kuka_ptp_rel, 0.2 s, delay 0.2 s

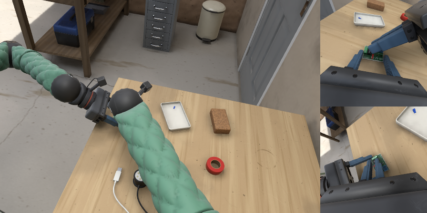R joints 97 38 -98 122 -106 49 55, 674 61 45, 29 55 -79, 64 -72 -27, 10. L joints 51 48 -59 138 -150 68 49, 658 68 16, 71 -44 -54, -53 -85 0, 59. Torso joints 468. Camera 413 -470 686, 42 57 -71, 86 -50 11

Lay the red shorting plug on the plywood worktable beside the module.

R: PTP_REL {A1 0.38, A2 -1.21, A3 0.26, A4 -1.23, A5 3.19, A6 3.18, A7 5.77}
L: GRIP(49.3)
